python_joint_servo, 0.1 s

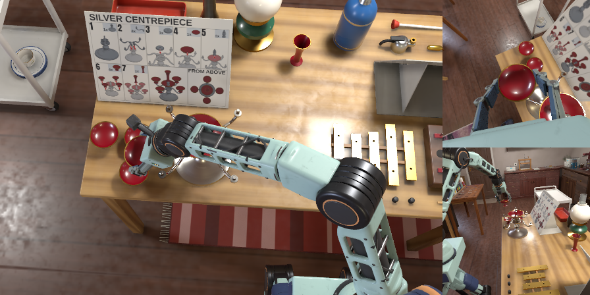R joints -35 31 28 90 -13 34 -15, 378 558 255, 17 46 -87, 98 -20 9, 83. Torso joints 340. Base. Camera -19 340 1381, 35 1 -94, 5 -100 1
arm.servo_j([-0.617, 0.536, 0.481, 1.574, -0.224, 0.591, -0.263])
arm.gripper.move(0.083)
torso.move(0.340)
base.move(0.000, 0.000, 0.000)

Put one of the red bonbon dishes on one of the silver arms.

arm.servo_j([-0.396, 0.522, 0.653, 1.718, -0.110, 0.471, -0.506])
arm.gripper.move(0.074)
